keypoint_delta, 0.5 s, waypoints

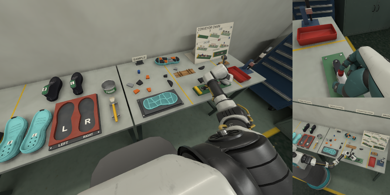R 585 537 551, 18 83 53, 96 -2 -28, 16, tips 15 27 124, 14 73 127, 7 44 74, -10 40 66, -21 39 59. Base. Camera 601, 1 82 57, 100 -1 0

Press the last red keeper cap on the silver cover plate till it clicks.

R503523497495501497486505499t500500500i499494498m500500500r500500500l500500500 B500500500
